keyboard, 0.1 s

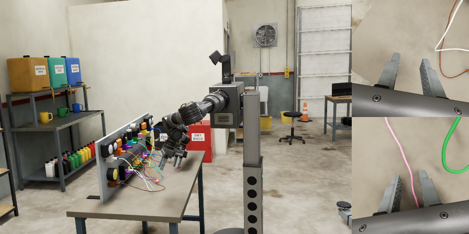R -38 743 2161, -33 88 -33, -70 0 71, 29. L -115 581 1686, -42 91 -9, -20 0 98, 33. Base. Camera 1584, -1 17 98, 100 5 0

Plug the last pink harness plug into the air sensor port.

R> a2 f6 s2 x4
